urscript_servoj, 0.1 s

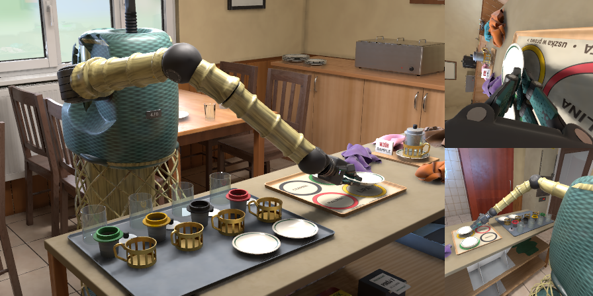R joints 106 -13 39 71 55 -31 -33, 755 436 57, -7 88 -47, 4 -47 -88, 5. Torso joints 619. Base. Camera 1912 -858 669, -79 54 -29, 56 83 -1
servoj([1.8543, -0.2256, 0.6880, 1.2406, 0.9597, -0.5417, -0.5771])
rq_move(243)
set_torso([0.619])
set_base([0.000, 0.000, 0.0000])

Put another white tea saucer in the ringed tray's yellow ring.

servoj([1.8252, -0.2232, 0.6920, 1.2299, 0.9564, -0.5348, -0.5961])
rq_move(255)
set_base([0.000, 0.000, -0.0001])
